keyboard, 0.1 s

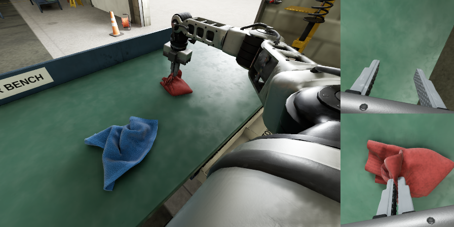R 18 362 613, -11 99 8, 82 14 -55, 5. L -426 226 -24, 0 100 0, 69 0 -72, 59. Base. Head -43 46. Camera 657, 0 72 70, 100 0 0

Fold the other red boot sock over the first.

R> d2 r4 s4 k1 e1 x2
